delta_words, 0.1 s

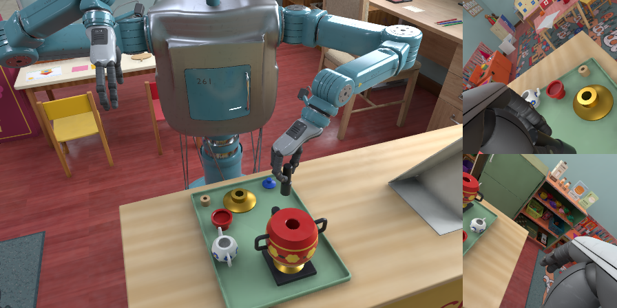R -275 373 724, 0 100 0, 9 0 -100, 96, tips 15 -12 123, 21 106 124, 4 106 125. L 111 557 640, 0 100 0, 82 0 57, 13, tips 15 -30 124, 21 -58 125, 4 -59 126. Base. Camera 682, -2 61 79, 100 3 0

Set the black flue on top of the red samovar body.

R right 0 L left 2 up 41 near 28 tipaway 0 close 13t501490497i499506498m500505498 B500500500
